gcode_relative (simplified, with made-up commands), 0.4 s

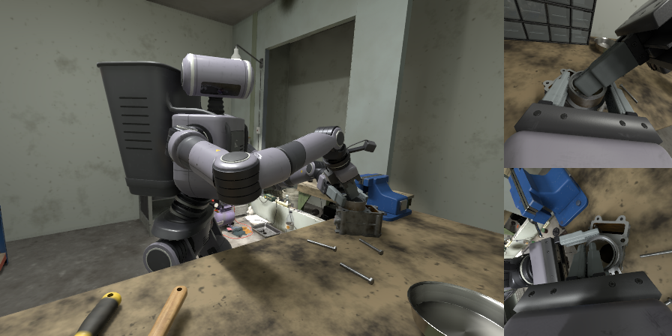R 530 -151 112, 44 48 -76, 37 -87 -33, 8. L 532 -161 93, 45 -86 -26, -89 -46 0, 66. Camera 361 -907 297, -17 97 -17, 98 18 3

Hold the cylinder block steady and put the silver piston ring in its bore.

T1 G91 G1 X1.0 Y-5.4 Z15.4 A-7.2 B5.0 C3.6 S30.6
T2 G91 G1 X0.0 Y-0.1 Z0.0 A0.0 B0.0 C0.0 S55.6
